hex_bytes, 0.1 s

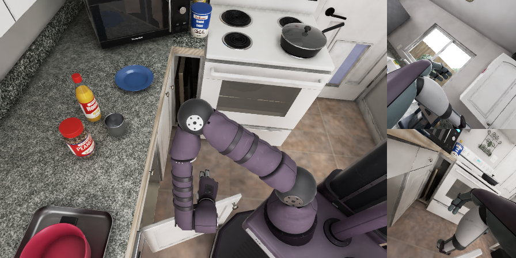R 92 955 370, -2 95 32, 18 -31 93, 70, tips 15 -1 140, 23 85 141, 7 84 140, -9 32 70, -23 32 63. L 138 288 -241, -80 -10 59, 55 30 78, 114, tips 15 24 137, 21 -109 141, 4 -109 141, -13 -110 136, -28 -111 118. Camera 1632, 5 81 58, 100 -6 0

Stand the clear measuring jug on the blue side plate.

85487685885F823723622800800800800800800800800800800800800800800800800800801800800800000800800800800800800800800800800800800800800800
